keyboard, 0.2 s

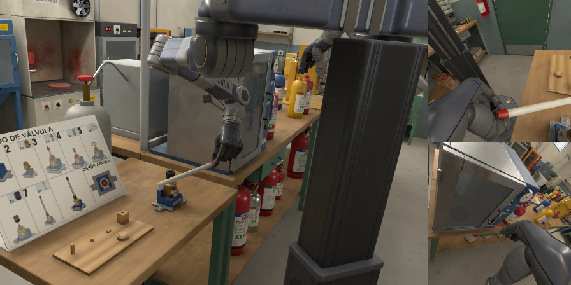R 368 142 1317, 0 100 0, -36 0 93, 96, tips 15 -12 123, 21 106 124, 4 106 125, -13 107 122, -28 104 102. L 35 414 1029, -34 94 -8, -23 -1 97, 8, tips 16 -27 124, 17 -56 125, 6 -44 64, -10 -42 57, -22 -41 52. Base. Camera 596, 2 32 95, 100 -8 0

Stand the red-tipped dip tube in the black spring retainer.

L> a20 r53 w4 i3 q7 l10 x8 thumb 1 -4 -2 index 1 3 -2 ring 0 -2 -1
